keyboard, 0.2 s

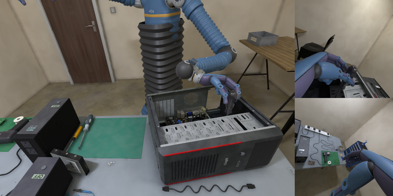R -557 -29 948, 0 100 0, -76 0 -65, 116, tips 15 -27 139, 23 111 142, 6 111 142, -11 112 137. L 283 363 499, 18 34 -92, -98 5 -18, 27, tips 15 -20 145, 23 -63 142, 7 -61 141, -10 -36 58. Camera 598, -5 55 83, 100 9 0

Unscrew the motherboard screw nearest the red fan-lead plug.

R> f1 s1 L> d1 r7 s1 e1 x15
